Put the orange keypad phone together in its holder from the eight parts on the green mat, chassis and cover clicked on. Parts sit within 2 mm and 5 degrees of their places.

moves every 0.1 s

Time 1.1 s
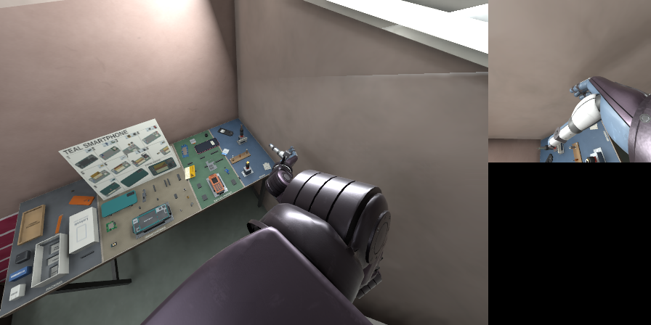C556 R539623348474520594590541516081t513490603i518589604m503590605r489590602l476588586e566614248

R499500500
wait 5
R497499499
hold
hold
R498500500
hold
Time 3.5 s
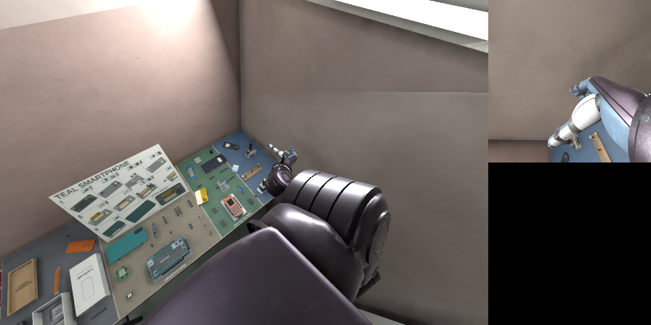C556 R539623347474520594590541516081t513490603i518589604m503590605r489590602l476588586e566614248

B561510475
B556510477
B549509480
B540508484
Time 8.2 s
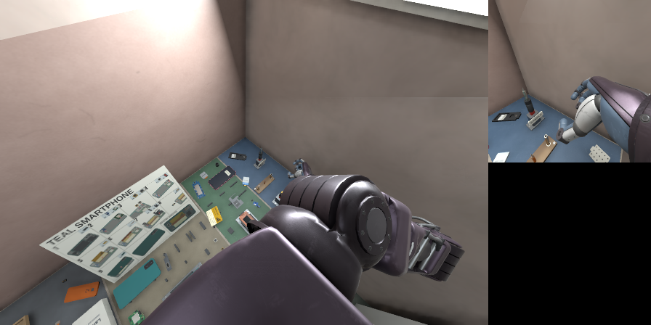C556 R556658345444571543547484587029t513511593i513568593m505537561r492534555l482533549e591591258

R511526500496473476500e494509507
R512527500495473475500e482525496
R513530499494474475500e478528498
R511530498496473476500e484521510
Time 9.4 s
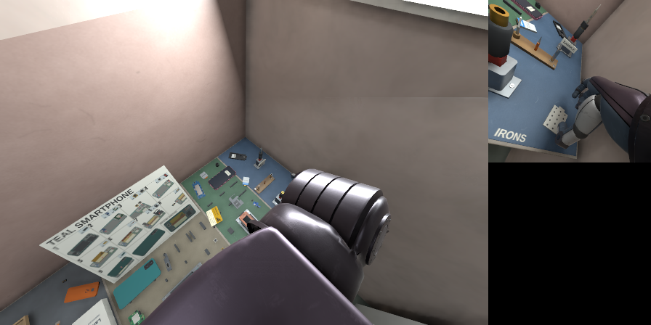C557 R572694342500600500452500588034t513508592i513571593m505537562r492534555l482533550e576607273

hold
hold
hold
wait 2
R499501500
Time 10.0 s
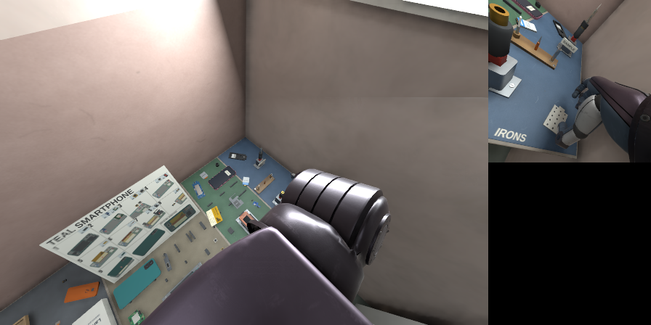C556 R572694342500600500452500588034t513508592i513571593m505537562r492534555l482533550e576607273

R500503499
R500504499
R501505498
R501505498
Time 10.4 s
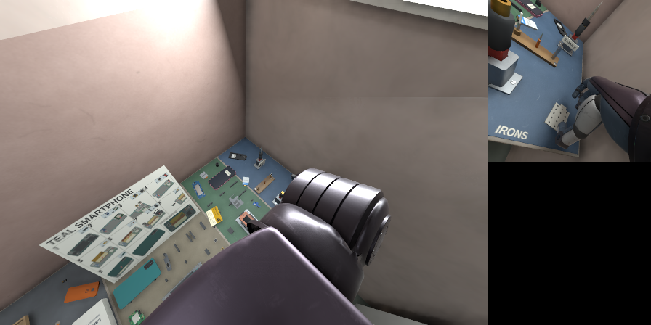C556 R572696341500600500452500588034t513508592i513571593m505537562r492534555l482533550e575608273

R501505498
R500505499500501500500
R500505499
R500505499
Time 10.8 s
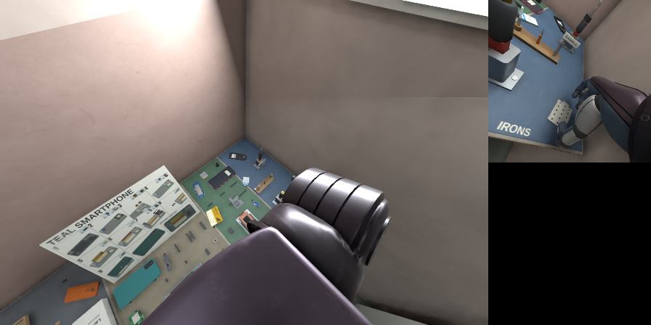C556 R573698341500600500453500588034t513508592i513571593m505537562r492534555l482533550e573609274

R500505498
R500506498
R499505500
R499505500
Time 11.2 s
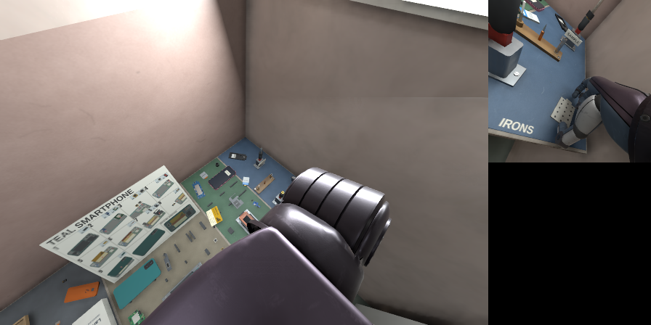C556 R573700341500600500453500588034t513508592i513571593m505537562r492534555l482533550e570611276

R499505500
R498505500
R498505500
R499505500
